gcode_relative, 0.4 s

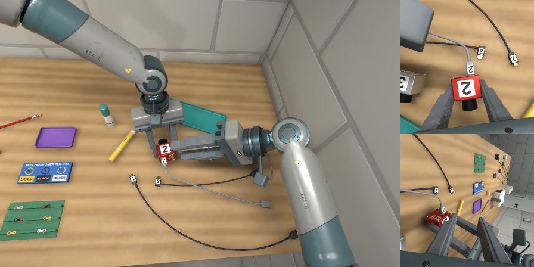R 574 192 161, -53 68 -50, -31 40 86, 43. L 579 266 45, -10 -25 -96, -89 46 -3, 49. Camera 397 19 660, 43 30 -85, 70 -71 10

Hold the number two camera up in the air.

T1 G91 G1 X-0.3 Y0.1 Z0.1
T2 G91 G1 X1.0 Y-1.2 Z41.4 A-13.0 B-9.6 C1.1 S39.4
